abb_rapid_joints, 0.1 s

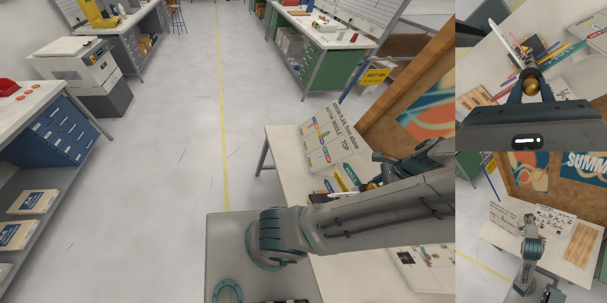R joints 102 23 37 114 -17 49 63, 204 -417 292, 1 1 -100, 88 -48 1, 33. Torso joints 590. Base. Camera -2 145 834, 60 -3 -80, -6 -100 0
MoveAbsJ [101.6,22.8,36.6,114.0,-16.6,48.8,62.6], vmax, fine, tool0;
g_MoveTo 33.4;
Set_torso [590.3];
Set_base [0.0,0.0,0.0];

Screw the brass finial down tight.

MoveAbsJ [95.9,21.6,29.9,114.0,-13.7,48.6,89.3], vmax, fine, tool0;
g_MoveTo 27.4;
